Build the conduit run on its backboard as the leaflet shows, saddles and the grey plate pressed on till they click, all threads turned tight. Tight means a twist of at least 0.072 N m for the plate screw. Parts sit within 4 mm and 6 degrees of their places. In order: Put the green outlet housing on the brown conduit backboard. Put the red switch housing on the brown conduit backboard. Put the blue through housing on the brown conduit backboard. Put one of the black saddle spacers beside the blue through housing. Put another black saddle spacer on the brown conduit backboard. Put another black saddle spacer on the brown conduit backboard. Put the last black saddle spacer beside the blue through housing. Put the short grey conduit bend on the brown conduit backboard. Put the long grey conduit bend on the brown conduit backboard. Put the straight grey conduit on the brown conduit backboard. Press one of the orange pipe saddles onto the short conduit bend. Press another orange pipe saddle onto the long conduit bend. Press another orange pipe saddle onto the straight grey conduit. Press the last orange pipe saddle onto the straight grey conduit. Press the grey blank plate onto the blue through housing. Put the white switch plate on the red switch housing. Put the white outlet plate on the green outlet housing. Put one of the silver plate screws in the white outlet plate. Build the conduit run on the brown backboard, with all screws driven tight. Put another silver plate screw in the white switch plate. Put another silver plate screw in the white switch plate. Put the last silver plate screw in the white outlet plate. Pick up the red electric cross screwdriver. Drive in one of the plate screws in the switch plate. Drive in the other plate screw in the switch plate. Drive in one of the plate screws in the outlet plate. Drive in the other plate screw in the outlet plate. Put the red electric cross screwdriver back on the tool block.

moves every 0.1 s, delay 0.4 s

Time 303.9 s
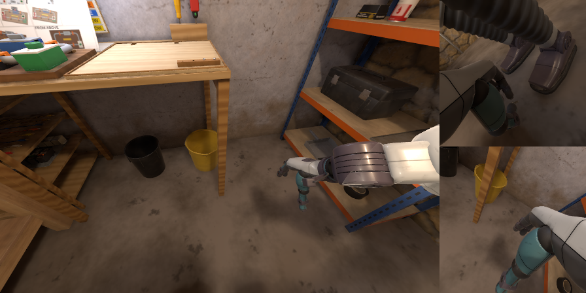C545 R562621314501599485487515598119t521486652i530630654m506630655e663513257 L468732214505600499407505536002t524458633i527425635m508446593e362616184 E492545

hold
hold
hold
hold
hold
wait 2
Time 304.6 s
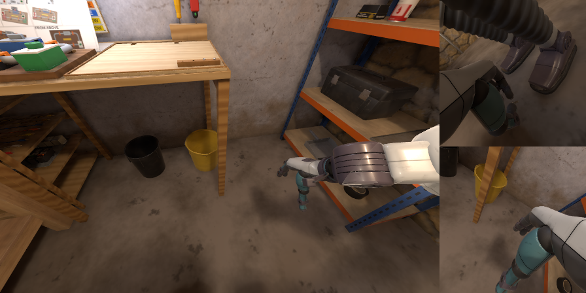C545 R562621314501599485487515598119t521486652i530630654m506630655e663513257 L468732214505600499407505536002t524458633i527425635m508446593e362616184 E492545

hold
hold
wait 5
Lt500498500i500502500
Lt500495500i500505500
hold
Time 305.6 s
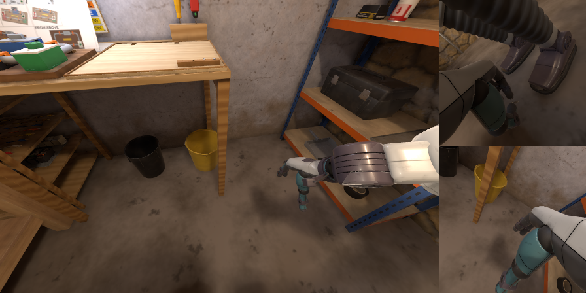C545 R562621314501599485487515598119t521486652i530630654m506630655e663513257 L468732214505600499407505536002t524458633i527425635m508446593e362616184 E492545

Lt500496500i501505500
Lt500497500i501505500
Lt500501500i500501500
Lt500499498i500502498m500500499
L500500500t500497497i500503497m500501496
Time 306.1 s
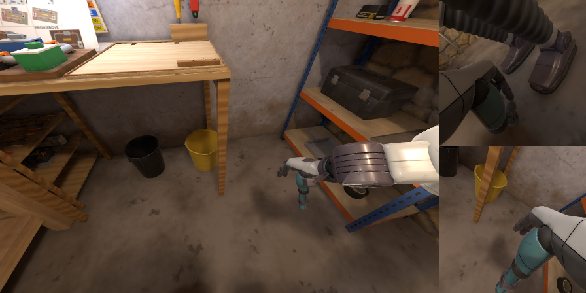C545 R562621314501599485487515598119t521486652i530630654m506630655e663513257 L468732214505600499407505536000t524454633i527430636m508446593e362616184 E492545

Lt501497498
Lt501496499m500500496
Lm500500496
Lm500500496
Lm500500496
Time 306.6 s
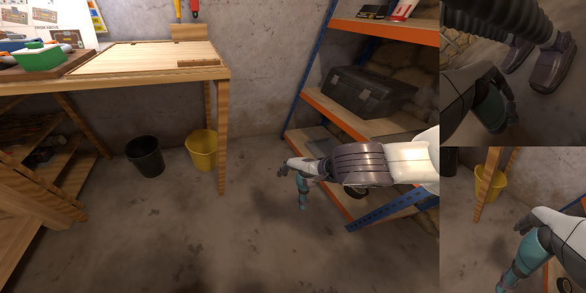C545 R562621314501599485487515598119t521486652i530630654m506630655e663513257 L468732214505600499407505536000t524454633i527431635m509446590e362616184 E492545

hold
Lm500500497
hold
L500499500m500499498
L500497500
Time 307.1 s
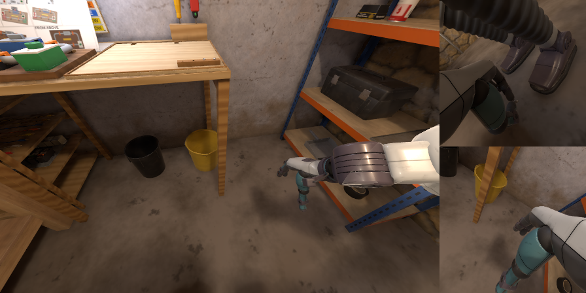C545 R562621314501599485487515598119t521486652i530630654m506630655e663513257 L468732214505600499407505536000t524454634i527431635m509446584e362616184 E492545

L500494500
L500493500
L500492500
L500491500
L500493500
hold
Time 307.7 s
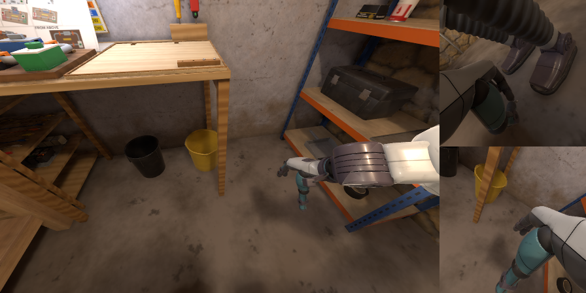C545 R562621314501599485487515598119t521486652i530630654m506630655e663514257 L468731214505600499407505536000t524454634i527431635m509445581e362615184 E492545

hold
L500500500
hold
L500499501
L502495504
L504492510
L508494519
L512498527
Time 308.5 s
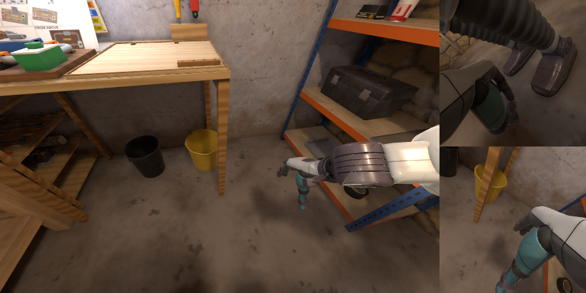C545 R562621314501599485487515598119t521486652i530630654m506630655e663514257 L468728214505600498407505536000t524454634i527431635m509445581e360614184 E492545

L514501531499500500500
L515502533
L515502533
L515502533
L514501533
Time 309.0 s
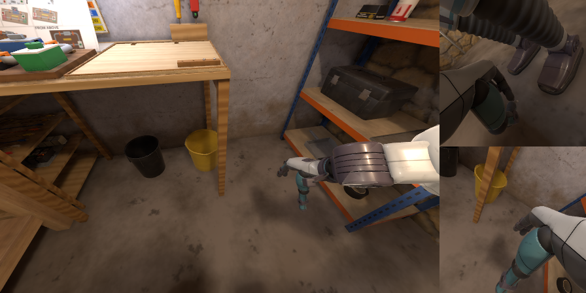C545 R562621314501599485487515598119t521486652i530630654m506630655e663513257 L471725221505600499407505536000t524454634i527431635m509445581e362616187 E492545

L514501532
L515501533
L515502533
L515502533
L515501533t501495497i501503499
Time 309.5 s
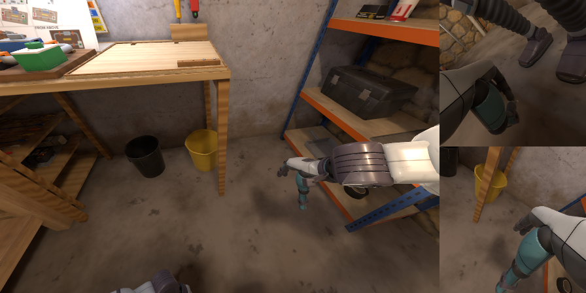C545 R562621314501599485487515598119t521486652i530630654m506630655e663513257 L479726237505600498407506536000t524454634i527431635m509445581e370624196 E492545

L514501533501500500500
L513501532
L511503530500499500500
L507506528500497500500
L498511523501493501500e506503509
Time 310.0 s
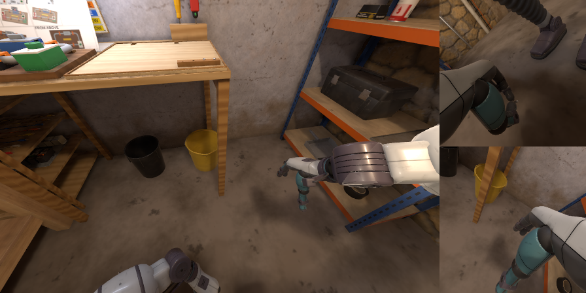C545 R562621314501599485487515598119t521486652i530630654m506630655e663513257 L487727253505600497407506536000t524454634i527431635m509445581e379631207 E492545

L491516520501489501500
L487518519501488501500
L487518519500488501500t500499500i500503499
L487518521501488502500
L490515516501490502500
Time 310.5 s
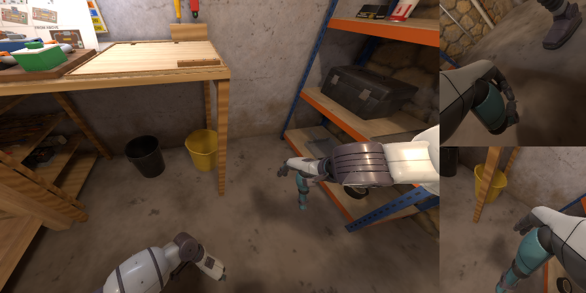C545 R562621314501599485487515598119t521486652i530630654m506630655e663513257 L491729268505600498405505532000t525453633i528430636m509445581e386634215 E492545

L495507508t499499500i500502499
hold
Lt500498500
Lt500500501i500501500
L500500500m500500502
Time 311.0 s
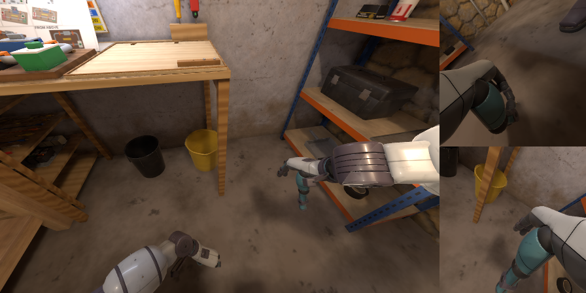C545 R562621314501599485487515598119t521486652i530630654m506630655e663514256 L484738278503600499401503512000t525451632i528434635m509445581e387636214 E492545

Lt500499500m500500503
hold
Lm500500502
Li500502499
hold
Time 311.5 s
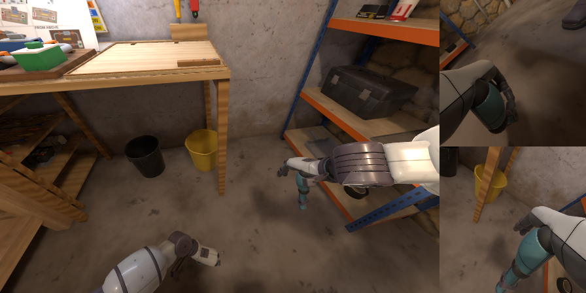C545 R562621314501599485487515598119t521486652i530630654m506630655e663514256 L484739278502600500401502511000t524451633i528433635m509445582e387636214 E492545

L505502505500501500500t500501500i500500499m500500502
L512505511t500505500i499495500m500501504
L519507517500502501500t500509501i499491500m500500506
L521509519500503501500i499491500m500500506
L523509521500504501500t500505500m500500503
L522510521500503501500m500500502
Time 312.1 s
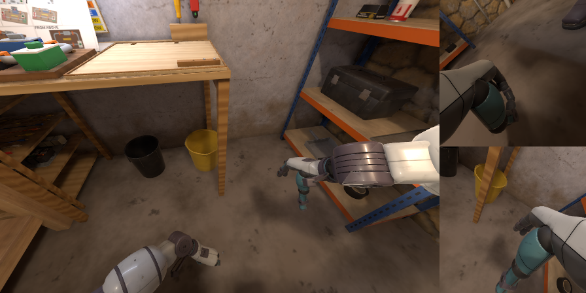C545 R562621314501599485487515598119t521486652i530630654m506630655e663514257 L484739279502600500401502511000t524451633i528434635m509445585e388636214 E492545

L522509520501503501500
L522509519501503501500
L520508518500503501500
L517506515500502501500
L510503509
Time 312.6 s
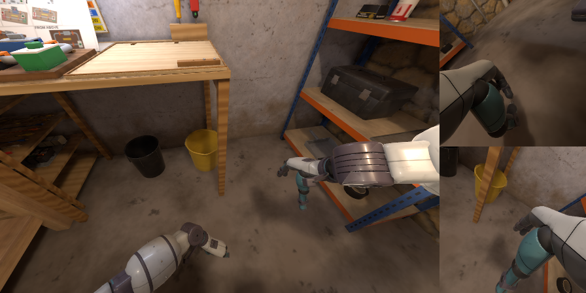C545 R562621314501599485487515598119t521486652i530630654m506630655e663513257 L495743288501600500401501516004t524460633i527424635m509446592e400640225 E492545

L504501503
L500500501
hold
hold
hold
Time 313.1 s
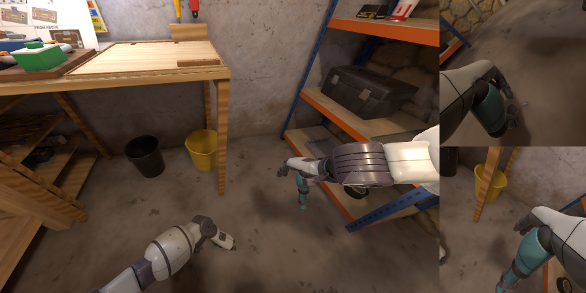C545 R562621314501599485487515598119t521486652i530630654m506630655e663513257 L504747296500600500402500520005t524460633i526423635m509446593e411642233 E492545

hold
hold
L500500501
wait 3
Le496497505
Le490491515
Le486486524
L500500500500501500500e486484527
